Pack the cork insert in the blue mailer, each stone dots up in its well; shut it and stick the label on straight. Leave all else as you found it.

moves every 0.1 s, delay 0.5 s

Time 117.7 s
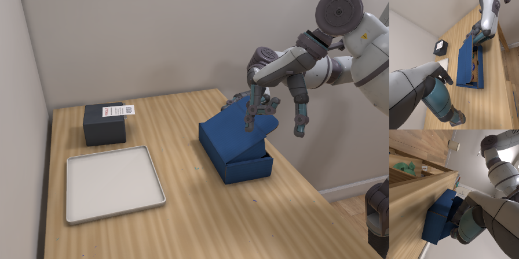C530 R527605461418524449552497415000t515540652i527557652m509556578e661602547 L539589414508593464586475455060t522497653i521387655m508446593e641581370

L478505510508490491500e479476510
L490503504505495496500e491490504
L497501501502498500500
hold
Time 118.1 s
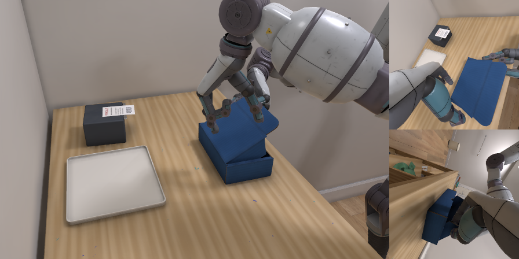C530 R527606461418524449552497415000t514539652i526557651m509556578e662602547 L521592426549587494583451473060t522497653i521387655m508446593e616559376

Rt504519495
L500501500
hold
hold
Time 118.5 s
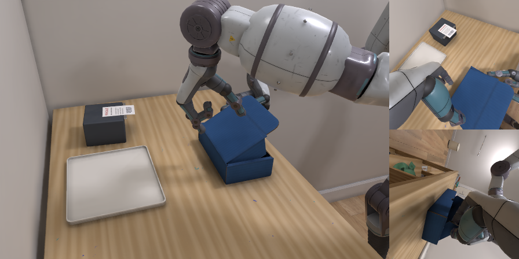C530 R527606461418524449552497415000t514539652i526557651m509556578e661602547 L516593429557582506580445477060t521497653i521387655m508446593e610552379

L502511499500499500500e503501493
L504521497e506503487
L506528496500498500500e509508489
L506527496501498501500
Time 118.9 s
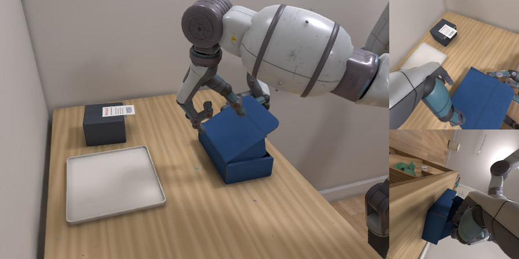C530 R527606461418524449552497415000t514539652i526557651m509556578e661602547 L516593429556582506581446477060t521497653i521387655m508446593e610553379

L506522498
L505516499500499500500
L502507500
hold
